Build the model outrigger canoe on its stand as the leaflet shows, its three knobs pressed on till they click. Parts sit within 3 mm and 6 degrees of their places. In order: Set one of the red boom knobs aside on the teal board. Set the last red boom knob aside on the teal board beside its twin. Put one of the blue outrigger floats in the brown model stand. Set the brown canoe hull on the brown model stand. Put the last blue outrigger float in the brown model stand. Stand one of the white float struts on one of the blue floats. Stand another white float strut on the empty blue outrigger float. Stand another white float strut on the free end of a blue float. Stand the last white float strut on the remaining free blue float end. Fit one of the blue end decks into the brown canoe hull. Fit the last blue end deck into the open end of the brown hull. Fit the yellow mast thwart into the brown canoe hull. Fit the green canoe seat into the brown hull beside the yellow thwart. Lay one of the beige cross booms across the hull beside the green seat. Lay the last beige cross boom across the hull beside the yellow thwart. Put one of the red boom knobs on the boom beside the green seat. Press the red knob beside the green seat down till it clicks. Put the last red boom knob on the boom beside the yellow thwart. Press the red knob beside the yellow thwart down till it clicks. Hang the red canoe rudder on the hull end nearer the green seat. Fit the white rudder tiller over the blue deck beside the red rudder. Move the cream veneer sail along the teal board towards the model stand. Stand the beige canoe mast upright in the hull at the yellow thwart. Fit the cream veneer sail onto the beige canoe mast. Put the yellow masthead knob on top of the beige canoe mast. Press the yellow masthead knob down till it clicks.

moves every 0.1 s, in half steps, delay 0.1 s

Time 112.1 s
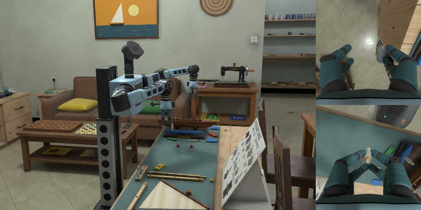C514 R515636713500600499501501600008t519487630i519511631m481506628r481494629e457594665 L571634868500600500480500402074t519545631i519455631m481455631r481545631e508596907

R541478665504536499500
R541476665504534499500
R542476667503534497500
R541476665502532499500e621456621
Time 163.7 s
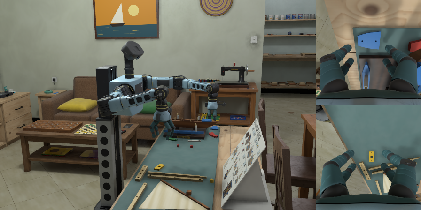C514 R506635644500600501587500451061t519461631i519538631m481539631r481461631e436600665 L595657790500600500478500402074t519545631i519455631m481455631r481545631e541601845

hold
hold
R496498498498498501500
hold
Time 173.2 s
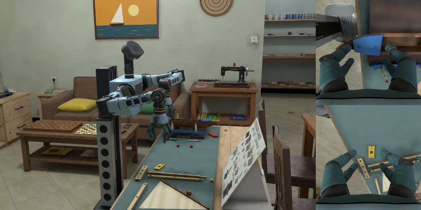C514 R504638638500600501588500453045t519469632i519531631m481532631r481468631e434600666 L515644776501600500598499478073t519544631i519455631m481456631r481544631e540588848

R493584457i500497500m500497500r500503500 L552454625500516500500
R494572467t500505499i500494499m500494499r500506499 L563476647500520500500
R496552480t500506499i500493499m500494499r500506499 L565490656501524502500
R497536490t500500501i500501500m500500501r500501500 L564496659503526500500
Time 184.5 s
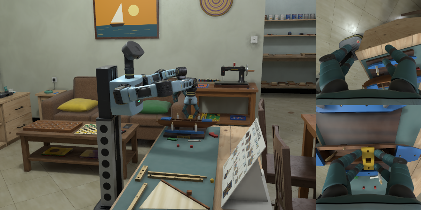C514 R556644771501600500597499476024t519479631i519520631m481521630r481480630e510587710 L546634842500600499585500448073t519544631i519455631m481456631r481544631e509596907

hold
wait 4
R499502498
R499504498501502502500e501496504
R497508500
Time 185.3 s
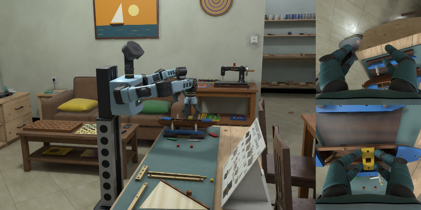C514 R556645771501600500597499476024t519479631i519520631m481521630r481480630e510587709 L546634842500600499585500448073t519544631i519455631m481456631r481544631e509596907

R497510500
R497512500500500500500
R499512498
R499510498
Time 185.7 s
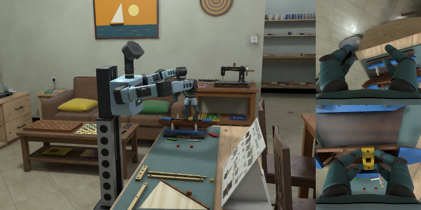C514 R556646772500600500597500475024t519479631i519520631m481521630r481480630e511587710 L546634842500600499585500448073t519544631i519455631m481456631r481544631e509596907

R499508498
hold
hold
hold
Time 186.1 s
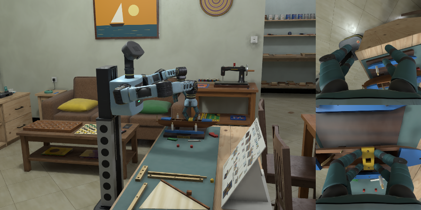C514 R556648772500600500597500475024t519479631i519520631m481521630r481480630e511587710 L546634842500600499585500448073t519544631i519455631m481456631r481544631e509596907

hold
Rt500501500i500498499m500499500r500502500
Rt500501500i500501500m500501500r500501500
Rt500498500i500502500m500502500r500498500
Rt500496500i500504500m500503500r500496500
Ri500503500
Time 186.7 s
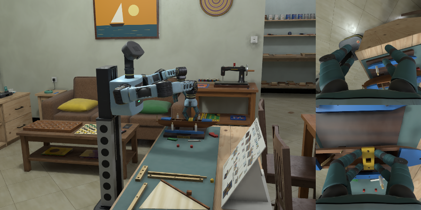C514 R556648772500600500597500475026t519479631i519521631m481522630r481480631e511587710 L546634842500600499585500448073t519544631i519455631m481456631r481544631e509596907

Ri500503500r500497500
Ri500502500m500502500r500497500
Rt500499500i500502500
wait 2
R496480498
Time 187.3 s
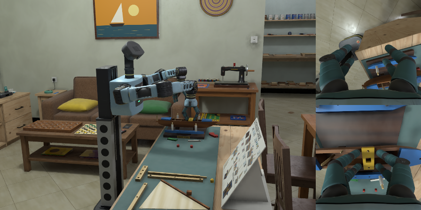C514 R556648772500600500597500475035t519474631i519525631m481525631r481474631e511587710 L546634842500600499585500448073t519544631i519455631m481456631r481544631e509596907

R496462498
R497446497
R497444497
R497454500
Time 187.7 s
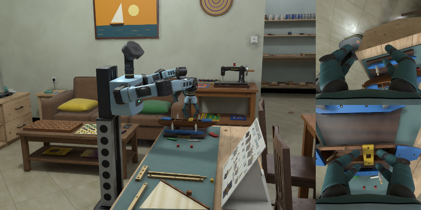C514 R556642772500600500597500475035t519474631i519526631m481526631r481474631e510586710 L546634842500600499585500448073t519544631i519455631m481456631r481544631e509596907

R497466500
hold
R499490498
hold
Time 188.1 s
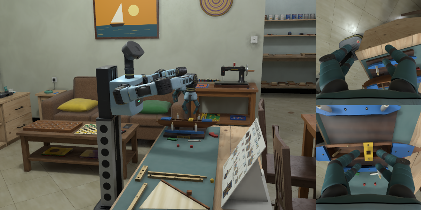C514 R556637772500600500597500475035t519474631i519526631m481526631r481474631e510583710 L546634842500600499585500448073t519544631i519455631m481456631r481544631e509596907

hold
hold
B500499500
B500491500
B500477500
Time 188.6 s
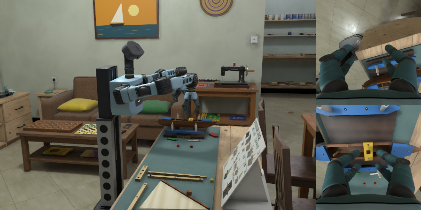C514 R556637772500600500597500475035t519474631i519526631m481526631r481474631e510583710 L546634842500600499585500448073t519544631i519455631m481456631r481544631e509596907

B500462499
B500451499
B499445499
B499445499
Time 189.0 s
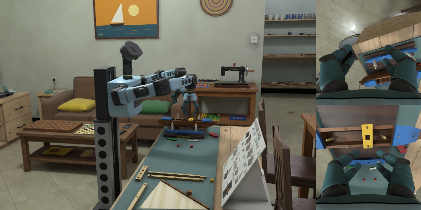C514 R553637757500600500597500475035t519474631i519526631m481526631r481474631e506583695 L543634827500600499585500448073t519544631i519455631m481456631r481544631e507596892

B500451499
L498500507500500500500 B500463499
B500478500
hold
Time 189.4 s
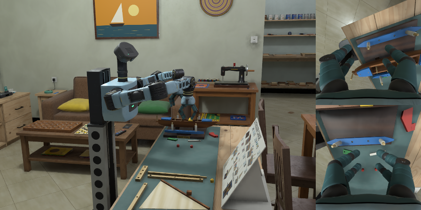C514 R548637736500600501597500475035t519474631i519526631m481526631r481474631e502583676 L538634806500600500585500447073t519544631i519455631m481456631r481544631e501596872

hold
hold
hold
hold
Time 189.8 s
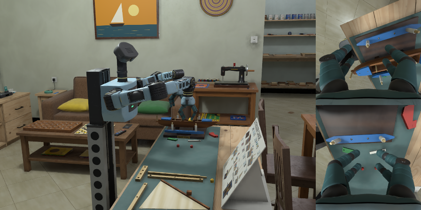C514 R548637736500600500597500475035t519474631i519526631m481526631r481474631e501583674 L538634806500600499585500447073t519544631i519455631m481456631r481544631e501596870

hold
hold
L498500501
hold
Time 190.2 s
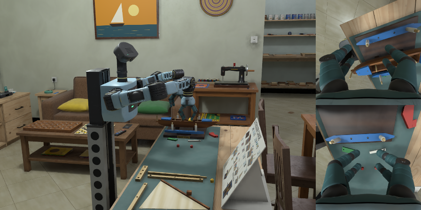C514 R548637735500600500597500475035t519474631i519526631m481526631r481474631e501583674 L538634805500600500585500447073t519544631i519455631m481456631r481544631e501596870

hold
hold
R488486476500504500500t500504500i500496500m500496500r500504500 L491502466t500499500i500501500r500499500
R478476451500510500500 L485506430
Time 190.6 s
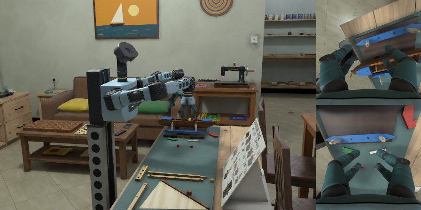C514 R548637735500600500597500475035t519474631i519526631m481526631r481474631e501583674 L538634805500600500585500447073t519544631i519455631m481456631r481544631e501596870

R463478407500520500500t500504500r500504500 L475512384
R451488370500530500500i500496499m500496499r500504499 L467514352
R441496347500540500500i500499500m500499500r500501500e418500376 L463518334e610488382
R436500338500548500500t500503499i500496499m500496499r500504499e402506376 L461518325
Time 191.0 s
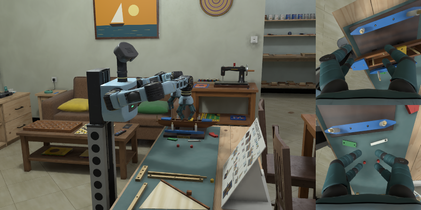C514 R543634723501600500594499466027t519478631i519522631m481522630r481478631e496582662 L535636790500600500585500447071t519543631i519456631m481456631r481543631e512596861

R432500336500554503500t500499500i500501501m500502501r500499501e391510385 L461518325
R432500336500560503500t500503499i500496499m500497499r500504499e383518397 L460518327
R433502335500564503500i500496499m500496499r500504499e374522409 L461520325
R435502337500566503500t500500501i500501501m500501501r500499501 L461524328
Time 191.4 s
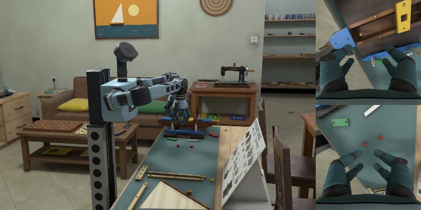C514 R533634697501600501581500441025t519479630i519520630m481520630r481480631e478584643 L528639762500600501585501447071t519543631i519456631m481456631r481543631e528593837

R435502337500566503500t500498501 L465538346
R433502338498568501500 L471554372499498498500
R433500338497568503500 L478570412
R434500340497568503500i500501500r500499500 L488574450
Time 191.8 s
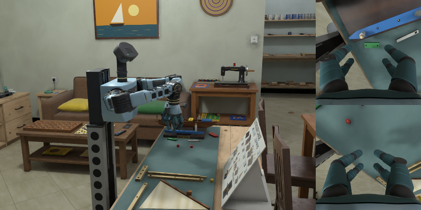C514 R522634670501600501554501416025t519479631i519520631m481521631r481480631e456589631 L522645736499600501585501447071t519543631i519456631m481456631r481543631e533594811

R436500338497566503500 L494564479
R434500340498564501500 L498546494
R433500338498560501500 L500526500
R434500340498556501500
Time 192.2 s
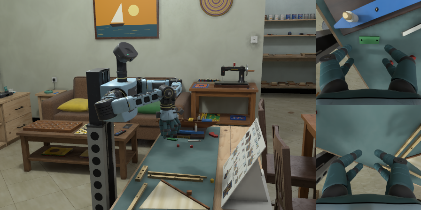C514 R511634644501600501519501402026t519479631i519521631m481521631r481479631e438596628 L521656729500600501585501448071t519543631i519456631m481456631r481543631e533599804

R437502350497548503500
R443502363497540503500
R452500384497530503500
R461500408498522501500
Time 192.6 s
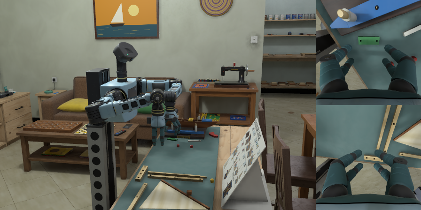C514 R501635619501600501491501400026t519479631i519521631m481521631r481479631e428599629 L521657729500600500585500448071t519543631i519456631m481456631r481543631e533600804

R471498433498514501500
R480500457497510500500
R488498476
hold
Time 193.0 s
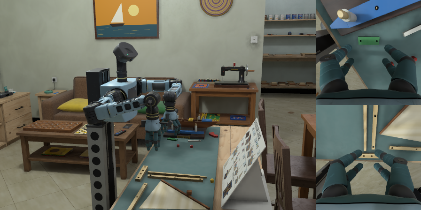C514 R496635606500600501480501402026t519479631i519521631m481521631r481479631e426600629 L521657729500600500585500448071t519543631i519456631m481456631r481543631e533600804

R496498498498500501500
hold
hold
R500498503
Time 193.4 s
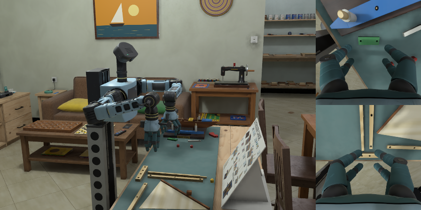C514 R495635604500600500479500402026t519479631i519521631m481521631r481479631e425600629 L521657729500600500585500448071t519543631i519456631m481456631r481543631e533600804

hold
L497512503
L497532503
L500550503
L500556503497500500500
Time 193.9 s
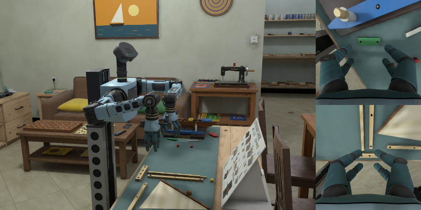C514 R495635604500600500480500402026t519479631i519521631m481521631r481479631e426600629 L521660729500600501585500448071t519543631i519456631m481456631r481543631e533601804

L500548503
L500536503
L498522501
hold
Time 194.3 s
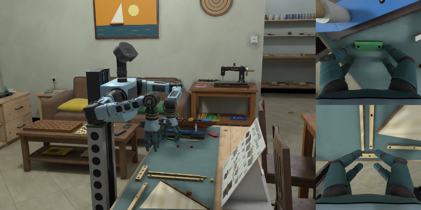C514 R495635604500600500480500402026t519479631i519521631m481521631r481479631e426600629 L521668729500600500585500448071t519543631i519456631m481456631r481543631e533604805

hold
hold
Lt500490500i500511500m500506500r500495500
hold
Lt500495500r500495500
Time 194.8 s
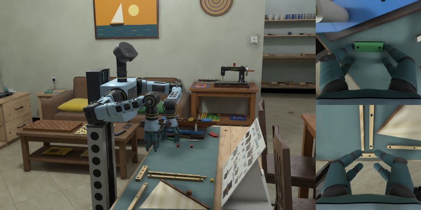C514 R495635604500600500480500402026t519479631i519521631m481521631r481479631e426600629 L521669729500600500585500448069t519542631i519457631m481457631r481543631e533605804

Li500501500m500506500r500495500
Lm500505500r500495500
Li500499500m500505500r500495500
Lt500496500i500506500m500504500r500496500
